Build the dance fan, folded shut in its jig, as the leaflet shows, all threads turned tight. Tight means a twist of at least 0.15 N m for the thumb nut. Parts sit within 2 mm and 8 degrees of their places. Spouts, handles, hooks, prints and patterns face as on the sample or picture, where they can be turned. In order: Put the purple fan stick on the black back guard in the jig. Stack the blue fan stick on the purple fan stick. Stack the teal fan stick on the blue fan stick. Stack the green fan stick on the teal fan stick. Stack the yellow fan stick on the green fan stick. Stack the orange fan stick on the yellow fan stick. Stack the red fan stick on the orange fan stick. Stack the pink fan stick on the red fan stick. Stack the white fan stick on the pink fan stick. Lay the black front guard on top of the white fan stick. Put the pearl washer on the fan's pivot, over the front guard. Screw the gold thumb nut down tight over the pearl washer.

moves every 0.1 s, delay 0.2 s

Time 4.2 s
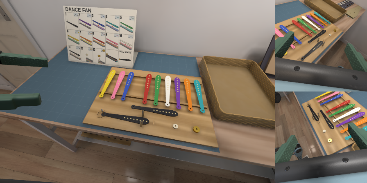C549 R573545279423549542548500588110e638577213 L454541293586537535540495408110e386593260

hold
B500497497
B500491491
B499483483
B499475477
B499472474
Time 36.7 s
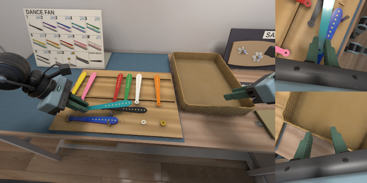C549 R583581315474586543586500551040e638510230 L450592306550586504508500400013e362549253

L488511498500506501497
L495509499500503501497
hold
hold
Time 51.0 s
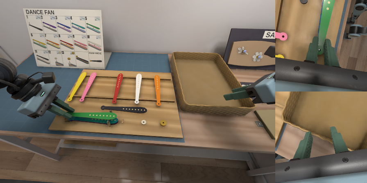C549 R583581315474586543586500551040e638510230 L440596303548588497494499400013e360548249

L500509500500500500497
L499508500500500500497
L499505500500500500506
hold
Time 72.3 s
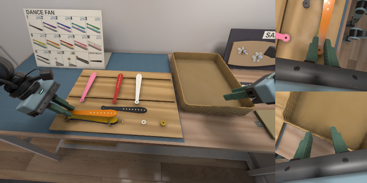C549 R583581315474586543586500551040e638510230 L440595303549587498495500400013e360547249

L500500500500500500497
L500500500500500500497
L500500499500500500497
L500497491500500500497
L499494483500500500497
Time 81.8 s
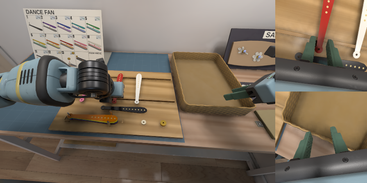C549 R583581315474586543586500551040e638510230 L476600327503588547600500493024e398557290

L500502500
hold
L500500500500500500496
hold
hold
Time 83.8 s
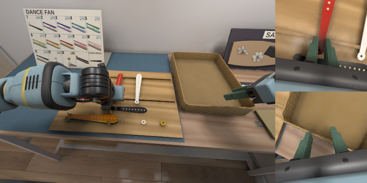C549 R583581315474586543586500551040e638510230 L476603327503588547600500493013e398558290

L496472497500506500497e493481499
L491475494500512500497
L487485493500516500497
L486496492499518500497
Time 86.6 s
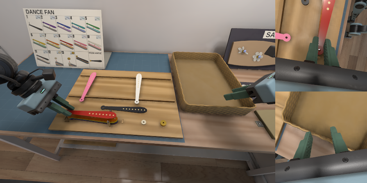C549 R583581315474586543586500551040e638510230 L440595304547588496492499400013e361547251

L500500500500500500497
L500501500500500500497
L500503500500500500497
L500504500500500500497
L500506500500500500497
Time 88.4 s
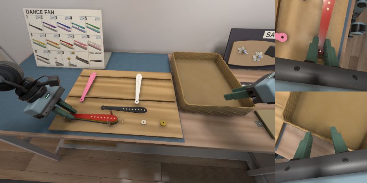C549 R583581315474586543586500551040e638510230 L440600304546588495491499400013e361549251

L500500500500500500497
L500500500500500500511
hold
L500499500
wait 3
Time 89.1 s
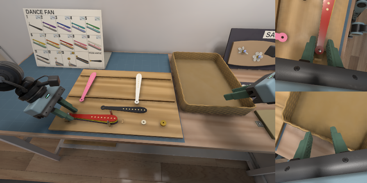C549 R583581315474586543586500551040e638510230 L440600304546588495491499400024e361549251

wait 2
L500488499
L500478500500498500500
L501479505500492500500
L501486508500487500500
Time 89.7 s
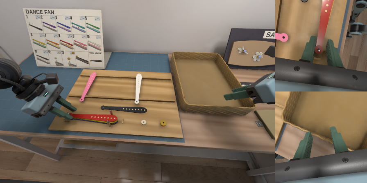C549 R583581315474586543586500551040e638510230 L440595304547588496493500400024e361548251

L501493510500484500500
L501498511500482500500e498495497
L501500511500481499500
L501500511500482500500
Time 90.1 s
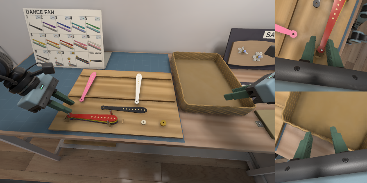C549 R583581315474586543586500551040e638510230 L441592308546589507516499401024e360546250

L501500510500482500500
L501500511500482500500
L500500511500482500500
L501500511500482500500
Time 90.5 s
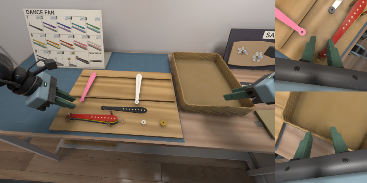C549 R583581315474586543586500551040e638510230 L441592313542588519543499410024e360546251

L500500510500482500500
L500500510500482500500
L500500510500481500500
L500500510500482500500
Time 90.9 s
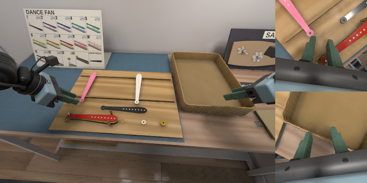C549 R583581315474586543586500551040e638510230 L441592318535588530566499425024e361547253

L499500510500482500500
L500500510500481500500
L500500510500481500500e507499513
L499500510500482500500
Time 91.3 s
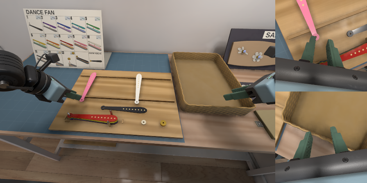C549 R583581315474586543586500551040e638510230 L441592322525588539584500446024e363548257

L499500510500482500500
L499500509499482500500
L499500509499482501500
L499500508500483501500
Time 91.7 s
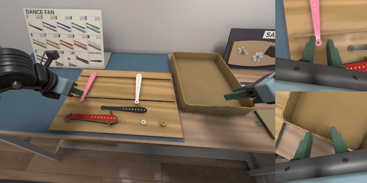C549 R583581315474586543586500551040e638510230 L441592327514589544596499471024e367548263

L500500506500487500500
L500500505500491500500
L499500503500495500500
hold
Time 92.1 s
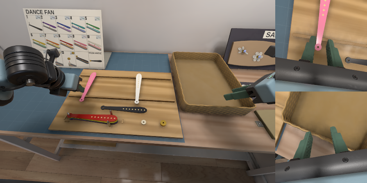C549 R583581315474586543586500551040e638510230 L440591330504589546600500493024e370549268

hold
hold
L500508499
L500516499
L500520500
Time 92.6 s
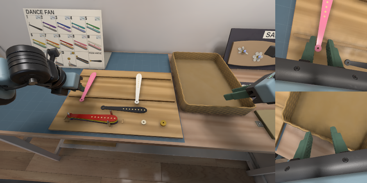C549 R583581315474586543586500551040e638510230 L440592330503589546600500493024e370549268

L500520500
L500518500
L500513500
L500506500
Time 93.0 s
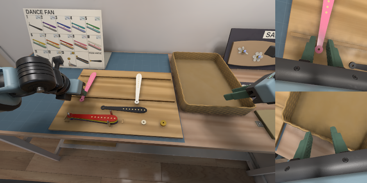C549 R583581315474586543586500551040e638510230 L440601329503589546600500493024e370553267

hold
hold
L500500500500500500496
hold
hold
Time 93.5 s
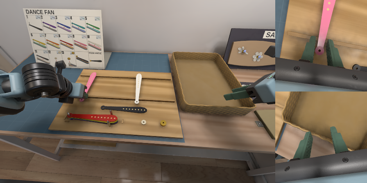C549 R583581315474586543586500551040e638510230 L440603329503589546600500493024e370554267

L500500500500500500496
hold
L500500500500500500496
hold
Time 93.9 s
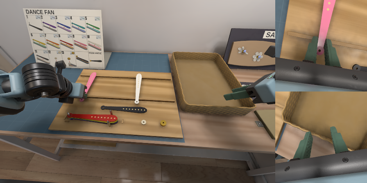C549 R583581315474586543586500551040e638510230 L440603329503589546600500493016e370554267

L500500500500500500497
hold
L500500500500500500497
L500500500500500500497
L500500500500500500497
L500500500500500500497
L500500500500500500497
L500500500500500500497
L500494500500500500497e500494501
L500482500500500500497e499489501
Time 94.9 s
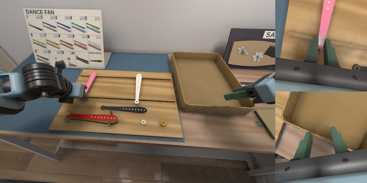C549 R583581315474586543586500551040e638510230 L440603329503589546600500493013e370554267

L500473498500503500497
L501472495500509500497
L501481492500515500497
L501491491500518500497
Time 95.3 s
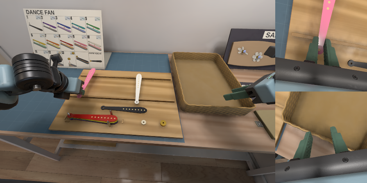C549 R583581315474586543586500551040e638510230 L440593329506589545599500487013e369549266

L501499491500518500497
L501501491500519500497
L500501491500519500497
L500500490500519500497
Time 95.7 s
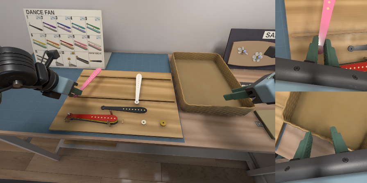C549 R583581315474586543586500551040e638510230 L441591324520589541590500456013e365548261

L501500490500519500497
L501501490500518500497
L500501490500518500497
L500500490500519500497
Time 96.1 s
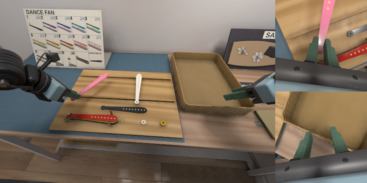C549 R583581315474586543586500551040e638510230 L441592320530589535576500435013e363547255

L500500490500519499497
L500501489500519499497
L500501489500519500497e498495496
L500500489500519500497
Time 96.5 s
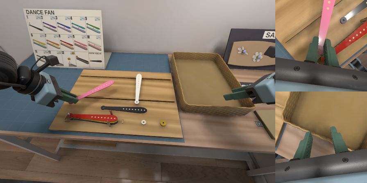C549 R583581315474586543586500551040e638510230 L441592315539589525555499416013e361547252

L499499490500519500497
L499501489500519500497
L499501489500519500497
L499500489500519500497
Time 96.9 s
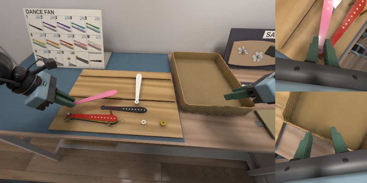C549 R583580315474586543586500551040e638510230 L441591310545589512528499404013e360546250

L500500489500519500497
L499501490500518500497
L499504492500514500497
L499510495500509500497
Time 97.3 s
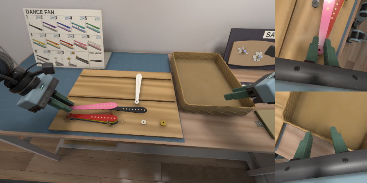C549 R583581315474586543586500551040e638510230 L440592306546589499500499400013e361546251

L500511498500504501497
L500505499500501501497
L500501500500500500497
L500500500500500500497
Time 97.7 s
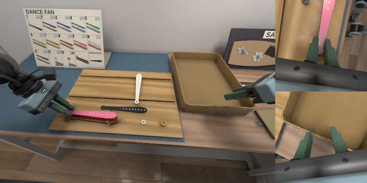C549 R583581315474586543586500551040e638510230 L440595304546589495491499400013e361547252

L500500500500500500497
L500501500500500500497
L499502500500500500497
L499505499500500500497
L500507499500500500497
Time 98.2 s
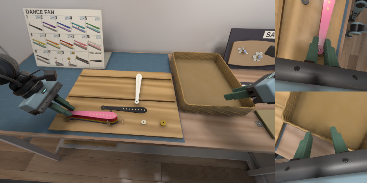C549 R583581315474586543586500551040e638510230 L440596304546589495491499400013e361547252

L500509500500500500497
L500509501500500500497
L500507501500500500497
L500503500500500500497
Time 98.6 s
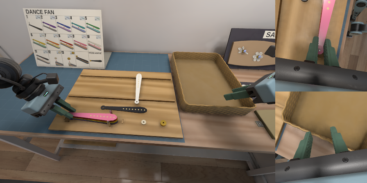C549 R583581315474586543586500551040e638510230 L440599304546589495491499400013e361548252

L500501500501500500497
L500500500501500500497
L500500500500500500497
L500500500499500500511
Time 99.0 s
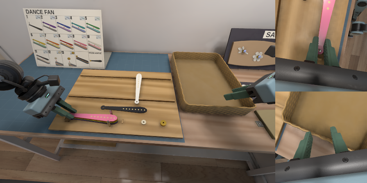C549 R583581315474586543586500551040e638510230 L440600304546589496491500400013e361548251

hold
L500499500
hold
hold
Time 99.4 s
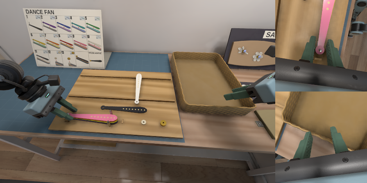C549 R583581315474586543586500551040e638510230 L440600304546589495491499400024e361548252

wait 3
L500489500
L502478500500498500500
L511480503501492500500
L520488507500486499500
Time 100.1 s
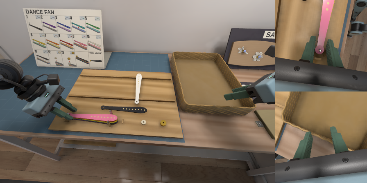C549 R583581315474586543586500551040e638510230 L440596304546589495491499400024e361547252

L524495509500483499500
L525498510500482500500e508499516
L525500509500482500500e509499517
L525500510501482499500
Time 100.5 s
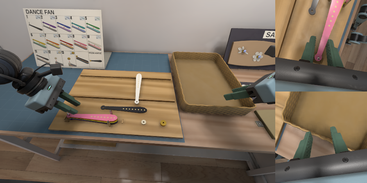C549 R583581315474586543586500551040e638510230 L449592307546589506513500401024e364547257

L525500509500482499500
L524500509500481500500
L524500509500481500500
L524500509500482500500
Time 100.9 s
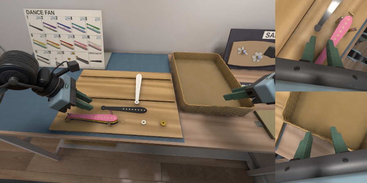C549 R583581315474586543586500551040e638510230 L460592312543588518539500408024e369549266

L523500509500482500500
L523500509501481500500
L524500509501481500500e526500526
L524500508500482499500
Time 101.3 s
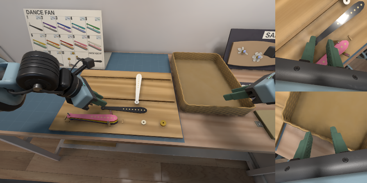C549 R583581315474586543586500551040e638510230 L470592316536588530563500423024e379551277

L523500508500482499500
L523500508500482500500
L523500508500482500500
L523500509500481500500
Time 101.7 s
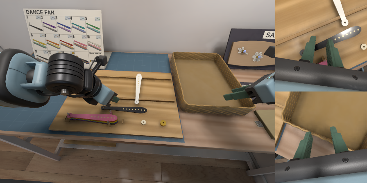C549 R583581315474586543586500551040e638510230 L481592319527588539582500443024e392551288

L523500508500481500500
L523500508500482500500
L522500508501483500500
L521500507501483500500
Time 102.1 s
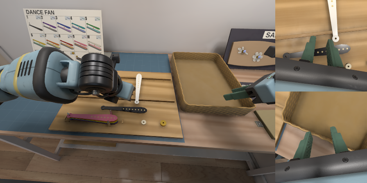C549 R583581315474586543586500551040e638510230 L491592323515588545595500468024e408552296

L517500505500486500500e528497508
L512500503500491499500
L506499501500496499500
L502500500500499500500
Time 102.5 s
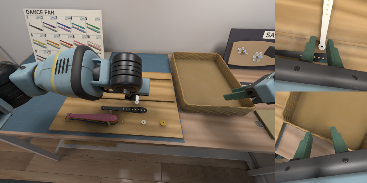C549 R583581315474586543586500551040e638510230 L500592326504588548600500492024e421552300

hold
hold
L500508501
L500516502
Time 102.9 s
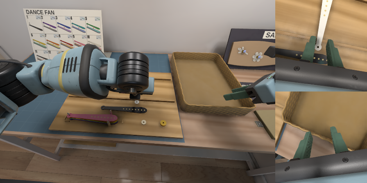C549 R583581315474586543586500551040e638510230 L500592326503588548600500493024e422552300

L500520502
L500520501
L500517500
L500512500
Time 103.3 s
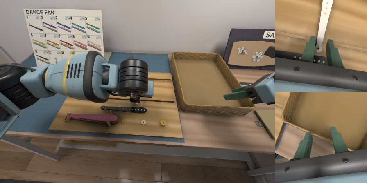C549 R583581315474586543586500551040e638510230 L501600327503588548600500493024e421556299

L500506500
hold
hold
L500500500500500500496
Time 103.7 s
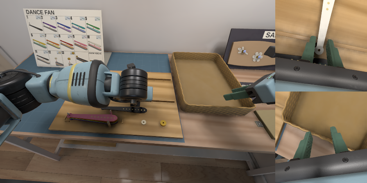C549 R583581315474586543586500551040e638510230 L500603327503588548600500493024e421558299

hold
L500500500500500500496
hold
L500500500500500500496
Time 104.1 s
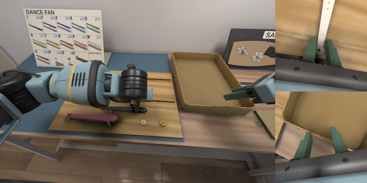C549 R583581315474586543586500551040e638510230 L500603327503588548600500493016e421558299

hold
L500500500500500500497
hold
L500500500500500500497
L500500500500500500497
L500500500500500500497
L500500500500500500497
L500500500500500500497
L500498500500500500497
L500488500500500500497
L498477500500501500497
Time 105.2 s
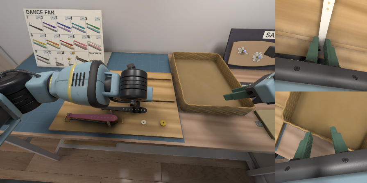C549 R583581315474586543586500551040e638510230 L500603327503588548600500493013e421558299

L492473497500506500497
L484475494500512500497
L479486493500516500497
L477496493500518500497e461494488
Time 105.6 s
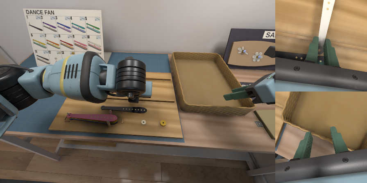C549 R583581315474586543586500551040e638510230 L497592325508588547599500484013e416553298

L476501492500519500497
L476500491500519500497
L476500491500519500497
L476501492500518500497
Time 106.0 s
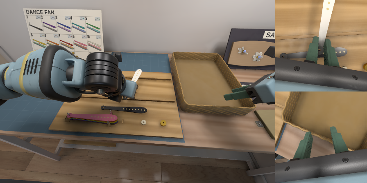C549 R583581315474586543586500551040e638510230 L488591322519588544591500460013e398551292

L476501492500518500497
L476501491500519500497
L476501491500519500497
L475500491500519500497
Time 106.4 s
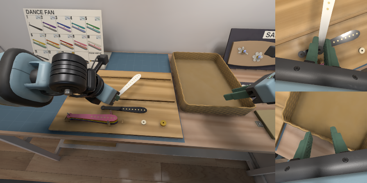C549 R583581315474586543586500551040e638510230 L476591318533587536574500433013e383551281

L475500491500519500497e475494473
L476500491500519500497e476493473
L476500491500519500497
L475501490500519500497
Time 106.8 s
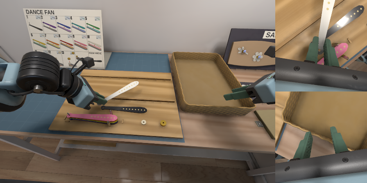C549 R583581315474586543586500551040e638510230 L465592314542587525552500414013e371549269

L475501490500519500497
L474501491500519501497
L474500491500519501497
L474500490500519500497
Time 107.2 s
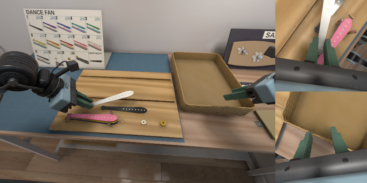C549 R583581315474586543586500551040e638510230 L455592310547587514529500404013e364548259

L476501490500519500497
L477502491500518500497
L483507494500512500497
L492511497500506500497
